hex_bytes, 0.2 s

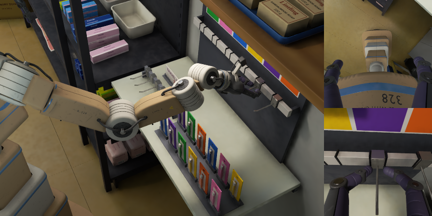R 300 857 892, 76 54 37, 45 -1 -89, 19, tips 0 -18 146, 0 18 147. L -471 687 1048, 0 100 0, 89 0 -45, 126, tips 0 75 146, 0 -74 147. Base. Camera 1124, 1 73 68, 100 -1 0

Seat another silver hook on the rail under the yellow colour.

83E7F674B800800800D91800800800800800800800800800800800800000800800800800800800800800800
